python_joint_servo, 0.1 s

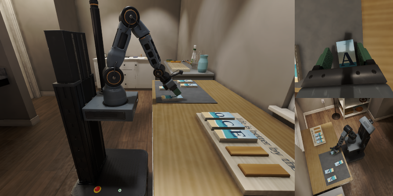R joints -21 14 140 35 -16 157, 453 118 863, 64 7 -76, 12 -99 0, 68. Torso joints 435. Base. Camera 298 -788 1183, -5 92 -38, 100 5 -1
arm.servo_j([-0.367, 0.247, 2.442, 0.613, -0.284, 2.740])
arm.gripper.move(0.068)
torso.move(0.435)
base.move(0.000, 0.000, 0.000)

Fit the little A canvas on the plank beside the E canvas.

arm.servo_j([-0.357, 0.301, 2.439, 0.491, -0.323, 2.850])
